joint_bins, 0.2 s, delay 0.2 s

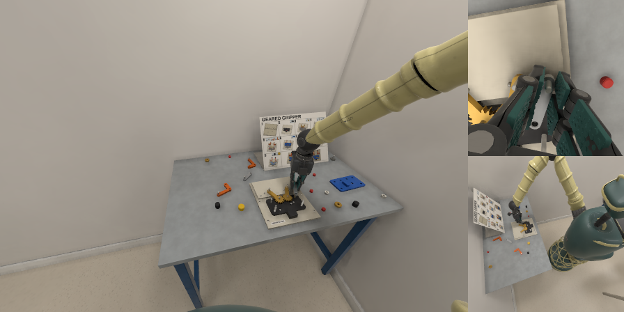R joints 145 21 11 113 142 40 39, 678 -265 55, 0 1 -100, -18 -98 0, 15. Torso joints 559. Base. Camera 139 3 576, 82 3 -57, 4 -100 0

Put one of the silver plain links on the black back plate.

126 128 128 129 127 125 129 0 128 128 128 128
